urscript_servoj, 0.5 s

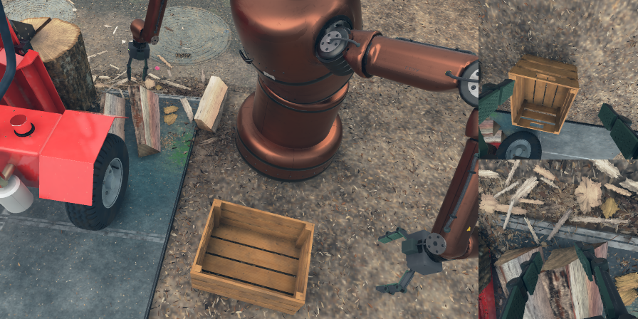R joints 21 80 -58 78 79 -9 -62, 449 -699 142, 25 -1 -97, -92 31 -24, 60. L joints 75 124 -109 92 163 -44 -116, 362 708 444, 21 -29 -93, 80 60 0, 138. Torso joints 6. Camera 945 672 1416, -40 -42 -82, -79 61 7
servoj([0.3607, 1.3934, -1.0036, 1.3687, 1.3864, -0.1594, -1.0879]) # right
rq_move(143) # right
servoj([1.3009, 2.1718, -1.9051, 1.6089, 2.8478, -0.7690, -2.0242]) # left
rq_move(0) # left
set_torso([0.006])

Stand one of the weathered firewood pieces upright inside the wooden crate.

servoj([0.4660, 1.1793, -1.0132, 1.1037, 1.6020, -0.2080, -1.3984]) # right
servoj([1.3011, 2.1712, -1.9059, 1.6084, 2.8486, -0.7690, -2.0251]) # left
